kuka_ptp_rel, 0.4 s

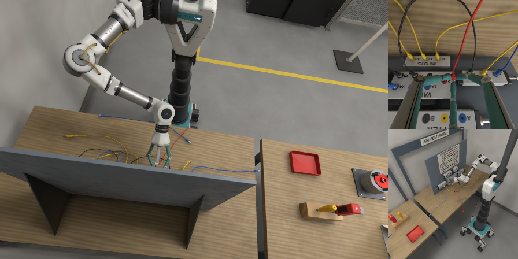R joints 88 29 -126 114 20 -69 55, 652 -44 959, 73 1 -68, 33 87 37, 13, tips 0 -11 200, 9 7 198, -14 8 200. Torso joints 452. Base. Camera 911 23 1964, -45 7 -89, -10 99 13

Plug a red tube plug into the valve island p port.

PTP_REL {A1 -0.20, A2 0.29, A3 -0.04, A4 -0.96, A5 -0.20, A6 1.04, A7 -0.37}
GRIP(0.0)
